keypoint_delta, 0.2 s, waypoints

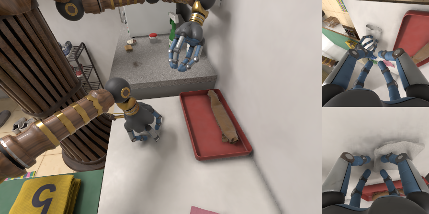R -77 574 372, 27 96 6, 75 -24 62, 49, tips 0 -33 178, 35 0 179, 0 35 179, -34 0 179. L 58 361 571, -40 74 -54, 45 67 59, 29, tips 0 24 179, 24 0 179, 0 -24 179, -24 0 179. Base. Camera 1419, -4 74 68, 100 5 0

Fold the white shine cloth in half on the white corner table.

R501503500497501499503498504t500497502i500500500m500500500r500500500 L500500500502504502498498497t500500500i500500500m500500500r500500500 B500500500
